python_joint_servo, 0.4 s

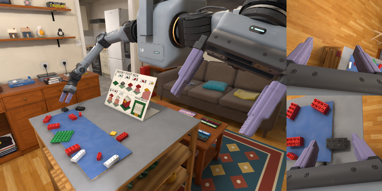R joints 60 78 -109 71 -3 31 -100, 475 -575 81, 57 38 -73, 41 -90 -15, 78. L joints 77 125 -57 130 -65 15 -44, 325 531 451, 59 -3 -80, 38 -87 32, 94. Torso joints 749. Base. Camera 508 658 551, -46 -80 -38, -86 51 -2
right.servo_j([1.054, 1.367, -1.896, 1.237, -0.053, 0.535, -1.745])
right.gripper.move(0.078)
left.servo_j([1.347, 2.178, -0.987, 2.274, -1.137, 0.258, -0.762])
left.gripper.move(0.094)
torso.move(0.749)
base.move(0.000, 0.000, 0.000)

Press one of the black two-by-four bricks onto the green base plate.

right.servo_j([0.980, 1.288, -1.872, 1.194, -0.012, 0.428, -1.604])
left.servo_j([1.347, 2.178, -0.988, 2.274, -1.136, 0.258, -0.762])
